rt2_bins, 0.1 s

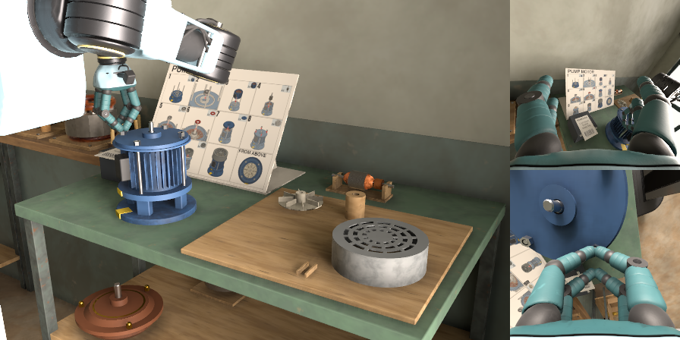R 386 96 186, 0 -1 -100, -94 34 -1, 0, tips 19 -6 129, 19 7 129, -19 5 130, -19 -5 130. L 411 365 404, 80 -60 -7, -55 -77 31, 112, tips 19 66 131, 19 -66 131, -19 -66 131, -19 66 131. Base. Camera -441 -784 472, 80 51 -32, 54 -84 -1

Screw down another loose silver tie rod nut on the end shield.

0 128 128 128 128 128 128 255 128 128 128 128 128 128 128 128 128 128 128 128 128 128 128 128 128 128 0 128 128 128 128 128 128 128 128 128 128 128 128 128 128 128
